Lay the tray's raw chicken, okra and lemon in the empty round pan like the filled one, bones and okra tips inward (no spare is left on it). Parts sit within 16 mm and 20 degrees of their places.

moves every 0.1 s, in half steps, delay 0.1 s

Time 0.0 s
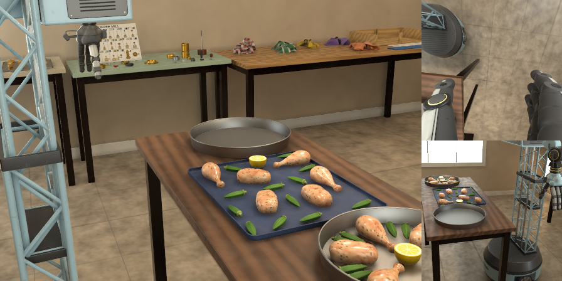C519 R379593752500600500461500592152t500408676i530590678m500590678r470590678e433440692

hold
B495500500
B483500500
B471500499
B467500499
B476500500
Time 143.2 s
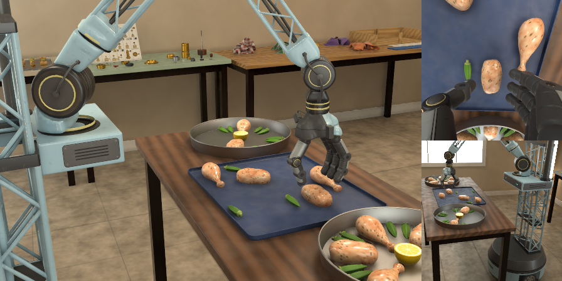C519 R565636567502600501593497537067t500454675i530544678m500544678r470544678e486480571

hold
R502518496
R502536492
R504544490
R504538494500498500500
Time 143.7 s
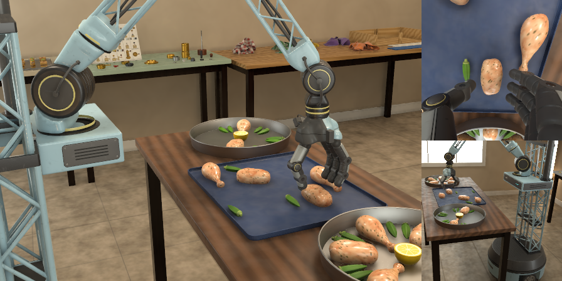C519 R565640565503600501593497538067t500454675i530544678m500544678r470544678e489482570

R502526496
R500518498500500500500t500501500i500499500m500499500r500498500
R500510500t500505500i500495500m500495500r500495500
R500506500t500508500i500492500m500492500r500491500
Rt500511500i500489500m500489500r500489500
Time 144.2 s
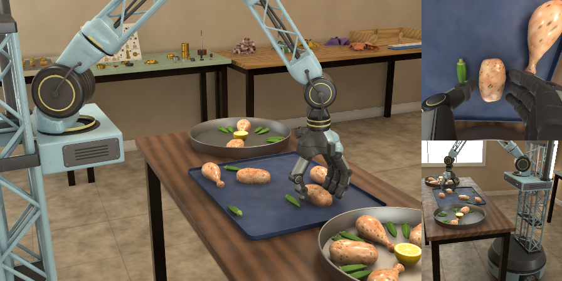C519 R566647564503600501592497538065t500455676i530543678m500543678r470543678e493486569

Rt500502500i500499500m500499500r500499500
Rt500506500i500498500m500498500r500498500
Rt500509498i500497499m500497499r500498499
Rt500511498i500494499m500495499r500495499
Rt500510498i500493499m500493499r500494499
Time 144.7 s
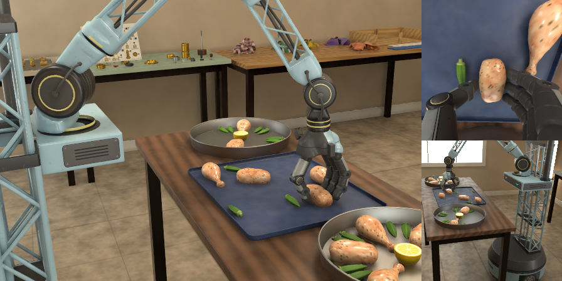C519 R566647564503600501592497538051t500462676i530537678m500537678r470536678e493486569

Ri500492499m500492499
Rt500509498
Rt500510498
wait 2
R498484500
R498464502
R498440510500494500500
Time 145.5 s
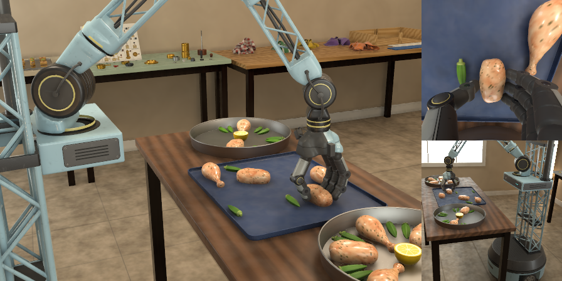C519 R566646564503600501592497538048t500464675i530536678m500535678r470533677e492486569

R499428522500488500500
R495432552500480500500
R490446582500474502500
R488470602500470502500
R491488608500470502500
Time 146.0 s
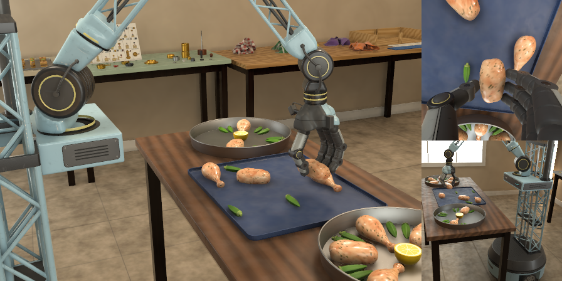C519 R565630575503600501586497551048t500464675i530536678m500535678r470533677e483477573

R489498608500470502500
R489500610500470502500
R489500610500468500500
R489500610500468500500
R489500610500470500500
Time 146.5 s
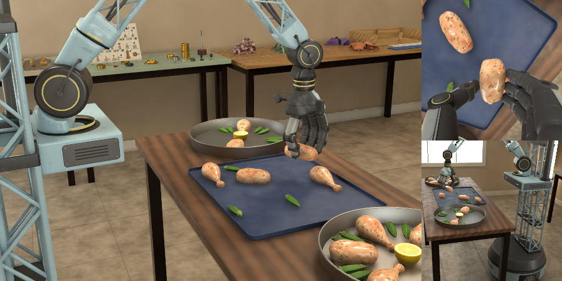C519 R561629604501600501568498573048t500464675i530536678m500535678r470533677e482477584

R489498610500470500500
R489498608500470500500
R489498608500470500500
R489500610502470500500
R491500610502470500500
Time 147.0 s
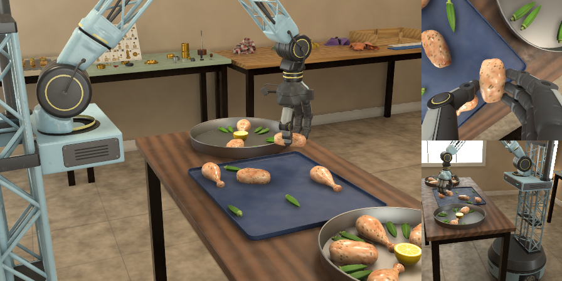C519 R558628633501600501545499589048t500464675i530536678m500535678r470533677e482479595

R491500608500470500500
R489500610500470500500
R489500610500470500500
R489498608500470500500
R489500608500470500500
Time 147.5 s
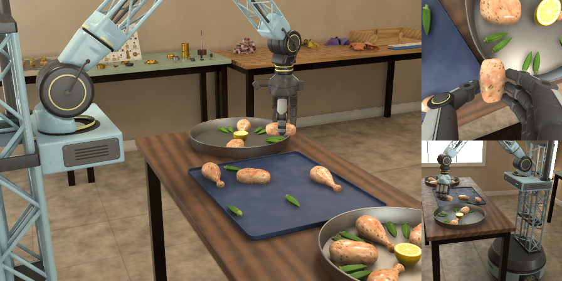C519 R555629660500600501521499598048t500464675i530536678m500535678r470533677e484485608

R489500610500468500500
R489502610500468500500
R489504608502470500500
R488510604502470498500
R490516594500470498500
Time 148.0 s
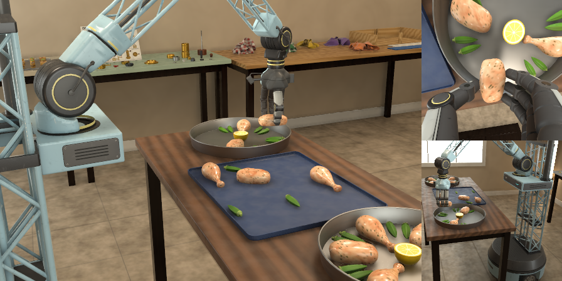C519 R552629692499600500490500599048t500464675i530536678m500535678r470533677e487495621

R492522572500470500500
R495524548502472500500
R499514522502482498500
hold
R498498500
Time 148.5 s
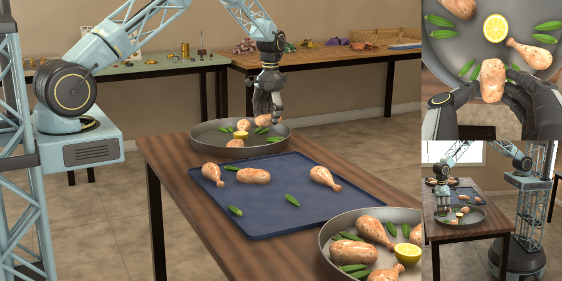C519 R550634709500600500466500594048t500464675i530536678m500535678r470533677e490505630

hold
hold
hold
R496518494500508500500
R494538490500514502500
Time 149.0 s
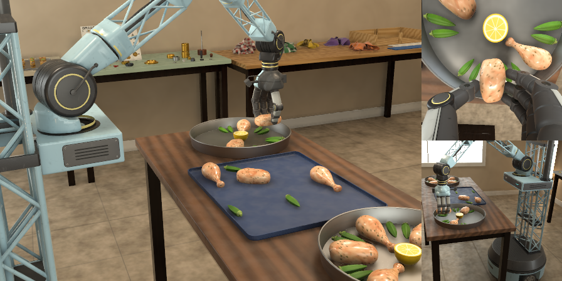C519 R550634709501600500465500594048t500464675i530536678m500535678r470533677e489505630

R494546490500514502500
R496542490498512500500
R496528494
R498516498t500507499i500495499m500495499
R500508498t500502500i500498500m500498500r500499500
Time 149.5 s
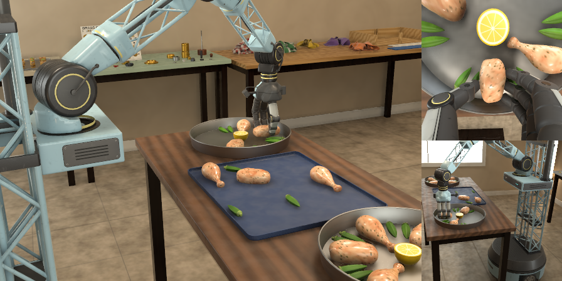C519 R548645707500600500475500597048t500464675i530536678m500535678r470533677e491508632

R500504500t500499500i500501500m500501500r500501500
hold
Ri500501500m500501500r500501500
Rt500499500i500501500m500501500r500502500
Rt500498500i500502500m500502500
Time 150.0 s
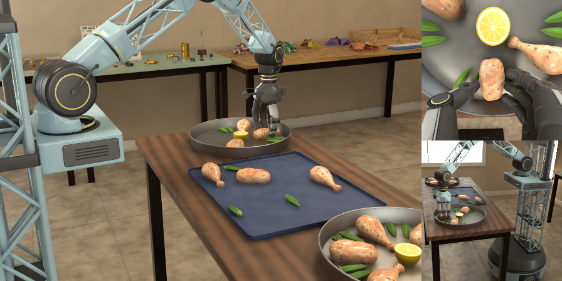C519 R548645707500600499475501597051t500463676i530537678m500537678r470534678e491509633

Ri500501500m500501500
Rt500498500
Rt500498500
hold
R500498498t500498500i500501500m500501500r500501500
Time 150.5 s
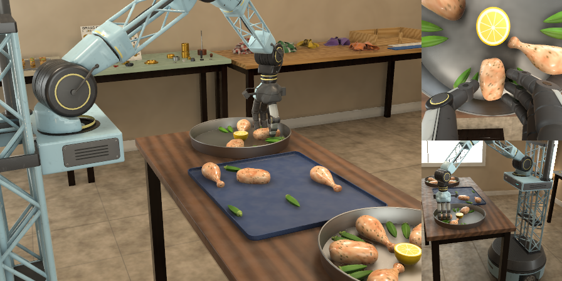C519 R548645707500600499475501597054t500461676i530538678m500538678r470535678e491509633

R500484498t500493500i500504500m500504500r500506500
R498468494502504500500t500493500i500505500m500506500r500508500
R488452480502514500500t500495500i500505500
R477446461500526500500
R464456437500534500500
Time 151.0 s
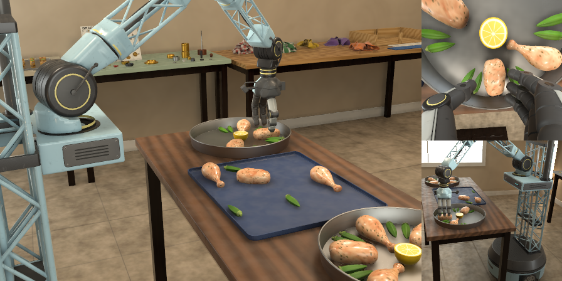C519 R547640706500600500480500598064t500455676i530542678m500542678r470542678e489504630

R454472421500536500500
R448486411500538502500
R448494409500538502500
R448498409500536502500
R448500409500536500500
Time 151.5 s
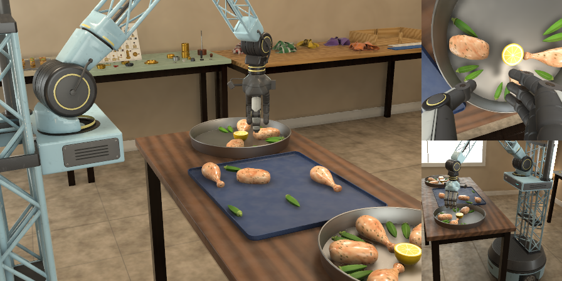C519 R534633683501600501516499599065t500455676i530543678m500543678r470543678e478486620

R446500409500536500500
R448500407498536502500
R448500409500536502500
R448500409500536502500
R446498409500536500500
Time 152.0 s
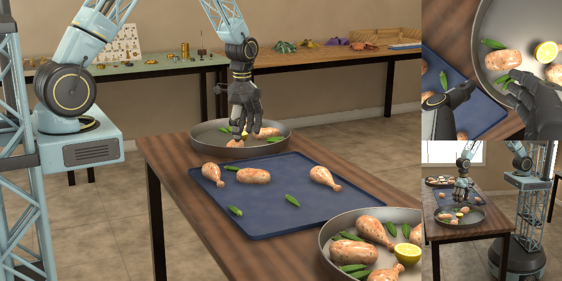C519 R520633658501600502548498588065t500455676i530543678m500543678r470543678e467473611

R448500409498538500500
R448500409498538502500
R448500409500536502500
R448500409500536500500
R448502411498536500500
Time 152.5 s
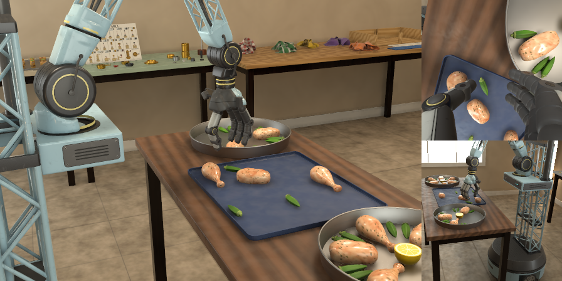C519 R507633633502600502575497566065t500455676i530543678m500543678r470543678e457464602

R450506417498536500500
R454510421500536500500
R464514437500536500500
R475516457500534500500
R488512480498522502500
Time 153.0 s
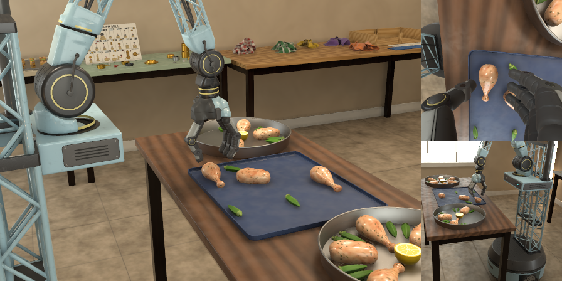C519 R495635614503600502593496537065t500455676i530543678m500543678r470543678e451459595

R496504494
hold
hold
R500518504500498500500
R500536506
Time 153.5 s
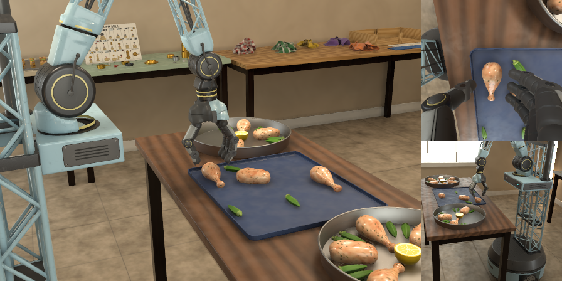C519 R494636612503600501595497531065t500455676i530543678m500543678r470543678e451460596

R500542508500498500500
R498536506
R498528502
R500518500t500502500i500498500m500498500r500499500
R500510500t500505500i500495500m500495500r500495500
